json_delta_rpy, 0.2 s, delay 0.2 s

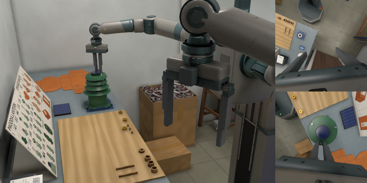R 540 -729 221, 0 0 -100, 88 -47 0, 17. L 478 477 438, 0 0 -100, -54 84 0, 128. Base. Camera 748 1001 770, -24 -90 -38, -96 27 -2

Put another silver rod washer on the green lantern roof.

{"right": {"position": {"x": -2.8, "y": 15.3, "z": 23.7}, "rotation": {"roll": 0.1, "pitch": 0.1, "yaw": -1.0}}}
